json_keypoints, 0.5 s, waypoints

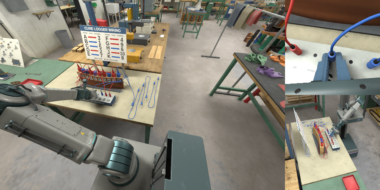R 469 -419 63, 19 -69 -70, -96 -27 0, 12. Base. Head -77 47. Camera -58 72 680, 15 -66 -73, -97 -22 0
{"arm": {"points": [446.4, -336.4, 146.8, 484.6, -414.4, 62.5, 453.8, -423.0, 62.6]}, "base": [0.0, 0.0, 0.000], "head": [-1.344, 0.821]}

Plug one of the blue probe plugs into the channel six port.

{"arm": {"points": [445.7, -337.2, 147.4, 490.8, -412.6, 62.4, 445.5, -425.2, 62.5]}, "base": [-0.2, 0.0, 0.000]}
